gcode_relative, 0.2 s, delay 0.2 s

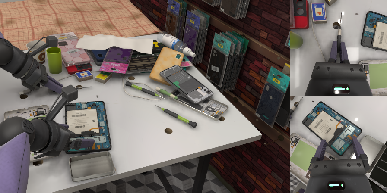R 406 -36 30, 67 44 -60, 54 -84 0, 68. L 408 184 14, 72 -7 -70, -9 -100 0, 9. Camera 300 -595 551, 35 73 -59, 92 -39 7

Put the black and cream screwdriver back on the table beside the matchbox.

T2 G91 G1 X-0.1 Y-0.4 Z0.9 A0.0 B0.0 C0.0 S24.5
